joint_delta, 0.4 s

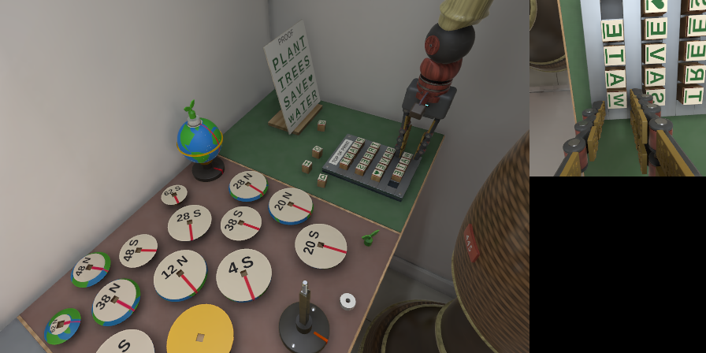R joints 56 12 66 93 2 8 54, 249 -319 46, 1 -1 -100, 92 -38 1, 29. Torso joints 370. Base. Camera 438 338 602, 21 -66 -72, -97 -21 -8

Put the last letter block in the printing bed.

R498479490517497514505500 B500500500
